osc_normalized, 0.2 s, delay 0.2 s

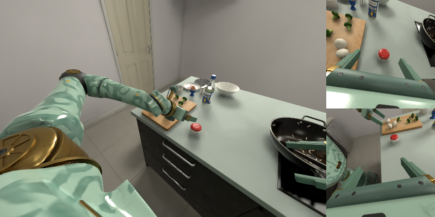R 487 -129 211, -10 83 -54, 99 10 -3, 110. L 496 243 169, 76 -17 -62, -15 -99 9, 110. Camera 122 56 516, 60 52 -61, 65 -76 0

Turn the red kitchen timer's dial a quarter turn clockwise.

[0.001, 0.000, 0.000, 0.000, 0.000, 0.000, -1.00, 0.005, -0.018, -0.008, 0.041, -0.028, -0.037, -1.00]
